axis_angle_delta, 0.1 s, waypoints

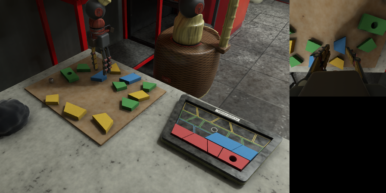R 521 -167 78, 1 0 -100, 9 -100 0, 60. Base. Camera 1138 609 709, -60 -49 -64, -65 76 2

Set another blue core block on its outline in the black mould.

position: 0.0 -0.9 -0.8; rotation: -0.09 0.02 -1.00 2.0
base: 0.0 0.0 0.0
